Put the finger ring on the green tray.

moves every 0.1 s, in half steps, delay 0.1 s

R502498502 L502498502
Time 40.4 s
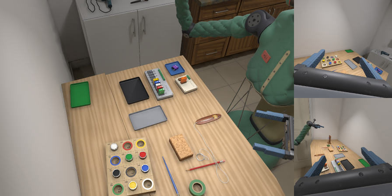C549 R530633546478507403410459518110e579744633 L575641344406507534534501594110e700737307

L494502506502498498500
L480512516506496496500
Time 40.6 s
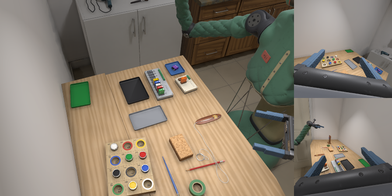C549 R530633546478507403410459518110e579744633 L575641344406508534534500594110e700737307

L465522527510496492500
L453532535514494486500
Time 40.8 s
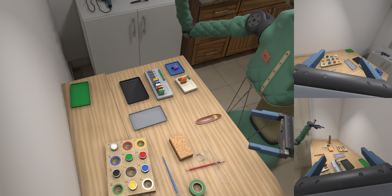C549 R530633546478507403410459518110e579744633 L570644347406509532532496595110e699735306

L447540541516490480500
L445550545518488476500
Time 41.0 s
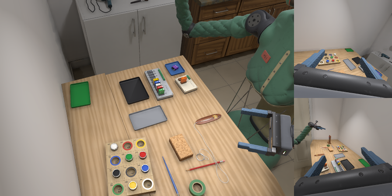C549 R530633546478507403410459518110e579744633 L564649351406514530528488595110e698731304

L447556543515488474500e458470489
L451560541511488470500e444480493
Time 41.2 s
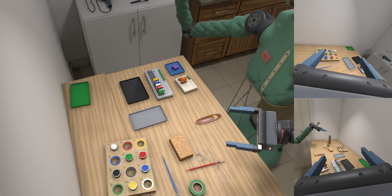C549 R530633546478507403410459518110e579744633 L558655356406522527522480595110e694727303

L459566539507488468500e442482495
L467568537503488468460
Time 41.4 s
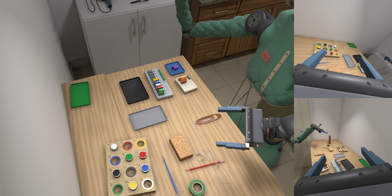C549 R529633546478507403410459518110e579744633 L553662360408532523515474595110e689725302

L481572530499488468460
L496572522495490468460
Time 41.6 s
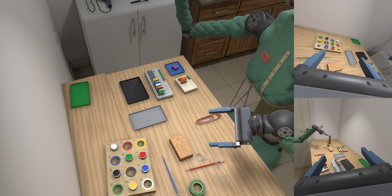C549 R529633546478507403410459518110e578744633 L550671363412544519507473596084e684724302

L508576514491490468467
L514574508487488468500
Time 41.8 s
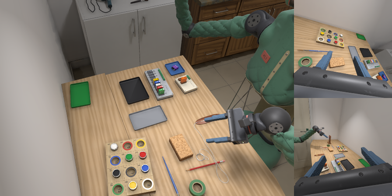C549 R530633546478507403410459518110e579744633 L550679365417554514500475597051e682722302

L518576504485486470500
L516574504485486472500
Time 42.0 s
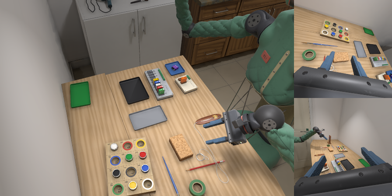C549 R530633547478507403410459518110e579744634 L552688366423564507493481598051e680721302

L514576502483488472500
L512580500481488472500
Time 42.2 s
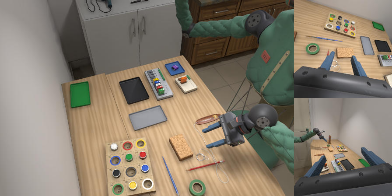C549 R530633547478507403410459518110e579744634 L553697366430572499486488598051e678721302

L510576500484488478500
L508572500488490484500
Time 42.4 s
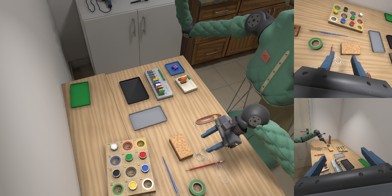C549 R530633547478507403410459518110e579744633 L554705366437577491481496598051e676722303

L504562500492494490500
L502550502
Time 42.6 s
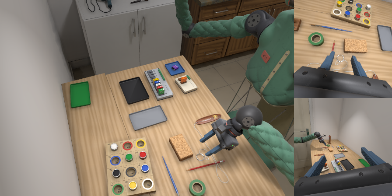C549 R530633547478507403410459518110e579744633 L554713366440579487479500598051e676724303

L502538502500500500500
L502528500
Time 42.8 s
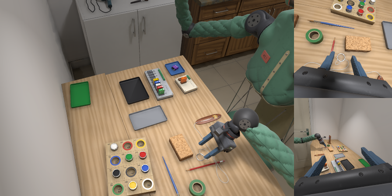C549 R530633547478507403410459518110e579744633 L554718366441579487479500598051e678726303

L502518500
hold
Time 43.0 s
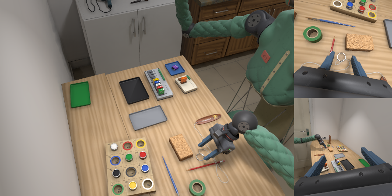C549 R530633547478507403410459518110e579744634 L554720366441579487479500598051e679726304

hold
hold
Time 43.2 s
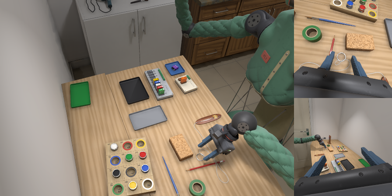C549 R530633547478507403410459518110e579744634 L554720366441579487479500598051e679726304

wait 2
L502494498
hold
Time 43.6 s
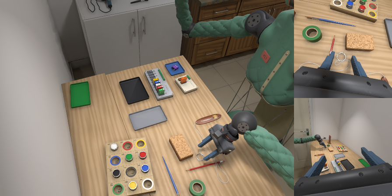C549 R530633547478507403410459518110e579744633 L554720366441579487479500598051e679726304

hold
L502500500500500500494
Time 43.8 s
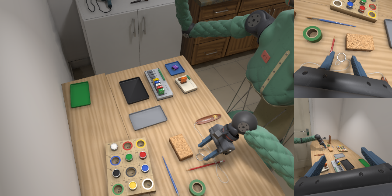C549 R530633547478507403410459518110e579744633 L554720366441579487479500598051e679726304

L496514498
L490528496
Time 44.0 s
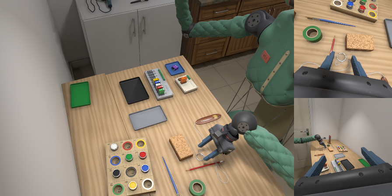C549 R530633547478507403410459518110e579744633 L554721366441579487479500598046e679727304

L492532496
L496530498
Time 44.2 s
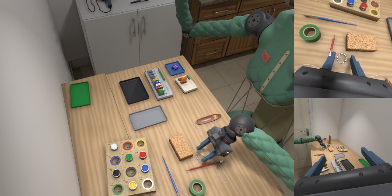C549 R530633547478507403410459518110e579744633 L552725365441579487479500598045e680728304

L500522498
L502514498
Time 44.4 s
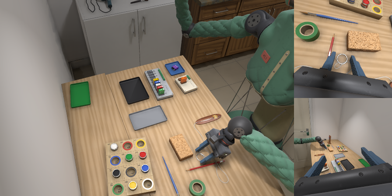C549 R530633547478507403410459518110e579744633 L552728365441579487479500598045e681729304

L502506500
L502506500500500500493
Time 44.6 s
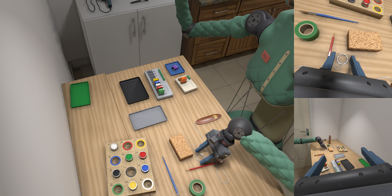C549 R530633547478507403410459518110e579744633 L552728365440579487479500598045e681729304

hold
hold
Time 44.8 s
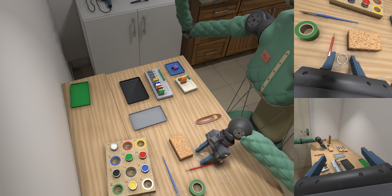C549 R530633547478507403410459518110e579744633 L552728365440579487479500598044e681729304

hold
L502508500500500498493
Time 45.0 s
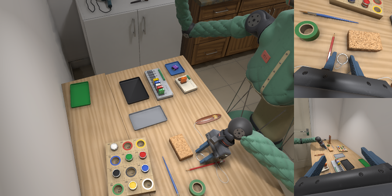C549 R530633547478507403410459518110e579744633 L552728365440579487479500598040e681729304

hold
L502508500500500498493
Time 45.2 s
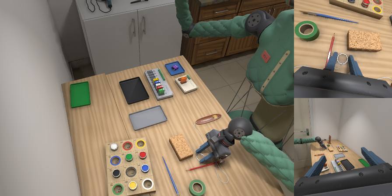C549 R530633547478507403410459518110e579744633 L552728365440579487479500598035e681729304

hold
L502504500500500498493
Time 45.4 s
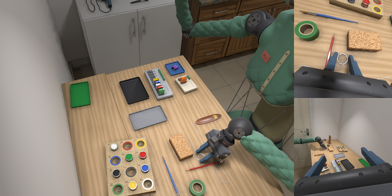C549 R530633547478507403410459518110e579744633 L552728365440579487479500598034e681729304

L502490500500500498504
R504496498 L500472498
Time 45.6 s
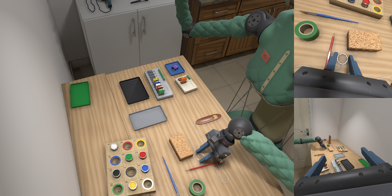C549 R529633547478507403410459518110e579744633 L552728365440579487479500598034e680729304

L500450498
L502440498
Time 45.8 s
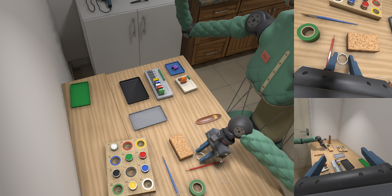C549 R530633546478507403410459518110e579744634 L552723365440579487479500598034e678728304

L500440498
L498448496
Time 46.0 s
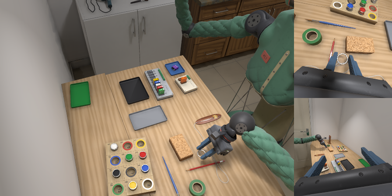C549 R530633546478507403410459518110e579744634 L552716365440579487479500598034e675726304

L500472496
hold
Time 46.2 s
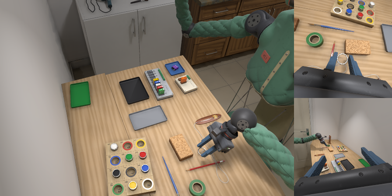C549 R530633546478507403410459518110e579744633 L551713365440579487479500598034e674725304

L502498500
hold
hold
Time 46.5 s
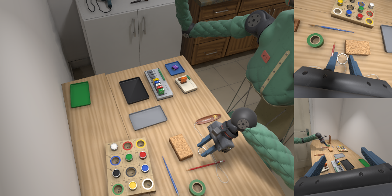C549 R530633546478507403410459518110e579744634 L551713365440579487479500598034e674725304

hold
L502474498500504500500
L500448496498506500500
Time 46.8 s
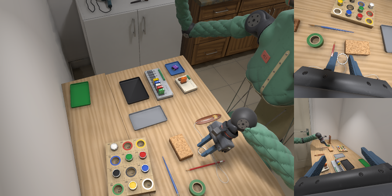C549 R530633546478507403410459518110e579744634 L551712365440579487479500598034e673724304

L496428498496506502500
L494414500496508502500
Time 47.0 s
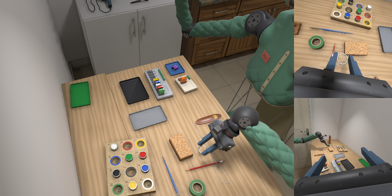C549 R530633546478507403410459518110e579744634 L551706364440579488481501598034e670722304

L490400502494510502500
L484398504494510502500
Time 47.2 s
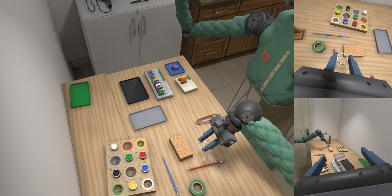C549 R530633546478507403410459518110e579744634 L550696364439578488485503599034e664718304

L478394508494512504500
L472396515494512504500
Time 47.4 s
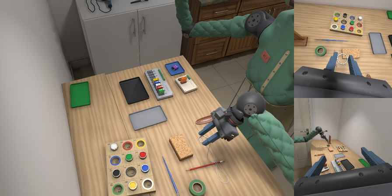C549 R530633546478507403410459518110e579744634 L548684365438578489489505599034e657714305

L464400521494512502500
L457408527492512502500
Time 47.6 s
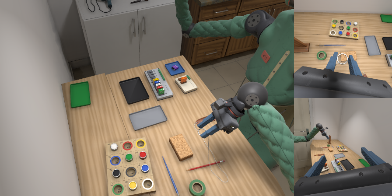C549 R530633546478507403410459518110e579744634 L544673367437577490493507600034e647709307

L445416535494512504500
L439428541496510504500e421446530
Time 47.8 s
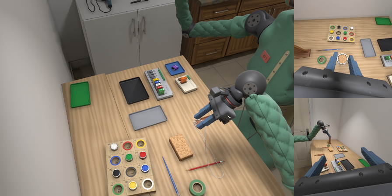C549 R530633546478507403410459518110e579744634 L538663370436576491498510599034e637704310

L431440549494510502500e438418519
L427450553494510504500e444418521
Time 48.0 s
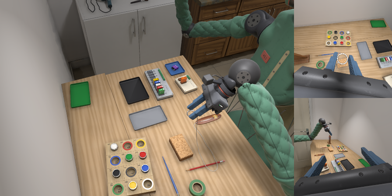C549 R529633546478507403410459518110e579744634 L531656375435576492502512599034e630695312

L421464558496508504500e433452535
L419476558498508502500e423480548
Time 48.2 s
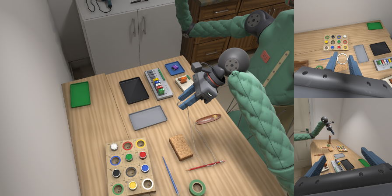C549 R530633547478507403410459518110e579744634 L522652381434575493505514599034e623688316

L415490558498508502500e419494556
L413498558498506502500e423498558
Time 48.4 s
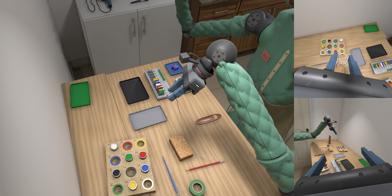C549 R530633547478507403410459518110e579744633 L513650388434575494508515599034e614687322

L415506558498506502500
L417514558
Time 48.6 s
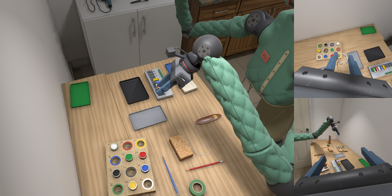C549 R529633547478507403410459518110e579744634 L503650395434575495511516598034e607686328

L419520554500504502500
L419528554
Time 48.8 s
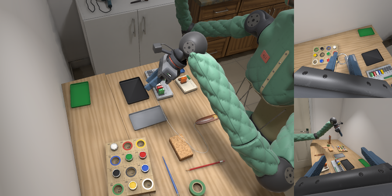C549 R530633547478507403410459518110e579744634 L493652401434575496512516598034e600685334

L417534552502502502500
L419540550
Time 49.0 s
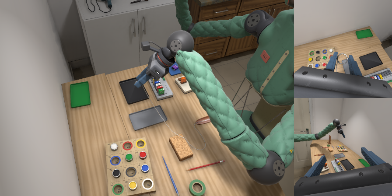C549 R530633547478507403410459518110e579743634 L484655408434575497513516598034e594686340

L423544548502498500500
L423548548504498500500
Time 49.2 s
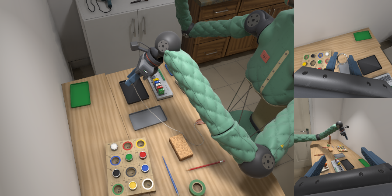C549 R530633547478507403410459518110e579743634 L475660413434575497514516598034e589687346

L425552546504498502500
L427554543504496500500
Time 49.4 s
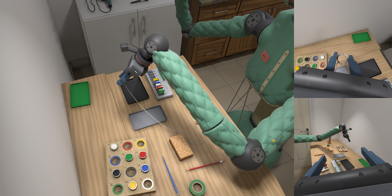C549 R530633547478507403410459518110e579743634 L466665419434575498513514598034e585688352

L427556543506496500500
L427558541506496500500
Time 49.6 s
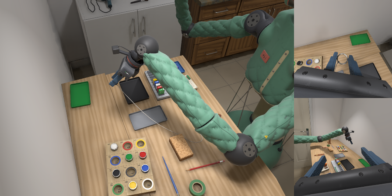C549 R530633547478507403410459518110e579743634 L457671424435576498511513599034e581690359

L427558539506494500500
L427558543506494500500
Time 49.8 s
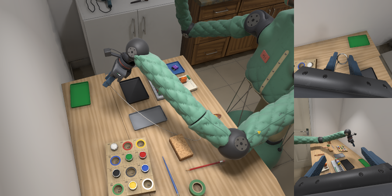C549 R530633547478507403410459518110e579743634 L449678429435576499510510599034e577691366

L427558543506494500500
L427558541508492500500
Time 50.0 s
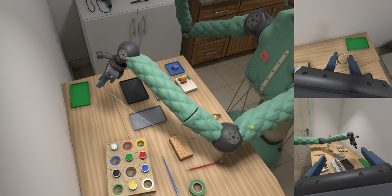C549 R530633547478507403410459518110e579743634 L440684434436577499508508599034e573692374

L429558541508492500500
L429560541506492500500
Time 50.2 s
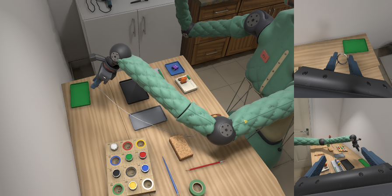C549 R530633547478507403410459518110e579743634 L432691439436577499505505600034e569693382

L431564539506492500500
L439570535506492500500
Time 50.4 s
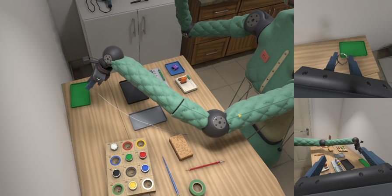C549 R530633547478507403410459518110e578743634 L424698444437578499502503600034e566693392

L451574529
L460576523504496502500
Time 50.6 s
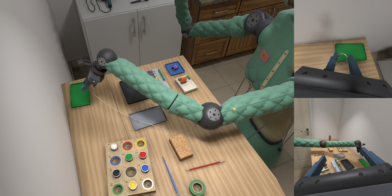C549 R530633547478507403410459518110e578743634 L417706448437578499500501600034e564694400

L474568513
L486564506e491526556
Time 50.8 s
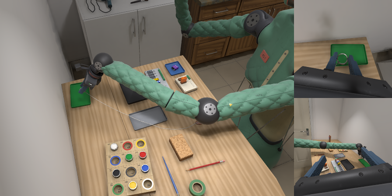C549 R530633547478507403410459518110e578743634 L413714450437578499499500600034e563696405

L492554502500500500500e495524550
L496546502
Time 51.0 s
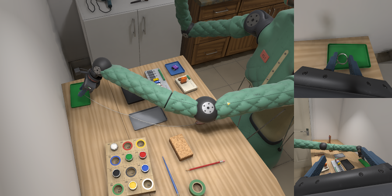C549 R530633547478507403410459518110e579743634 L411721451437578499499500600034e563699408

L500530502
L502518500
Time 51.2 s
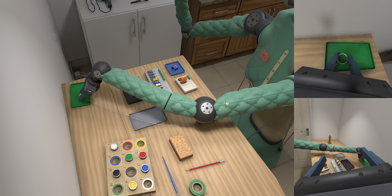C549 R530633547478507403410459518110e578743634 L410725452437578499499500600034e563701409

L502506498
hold
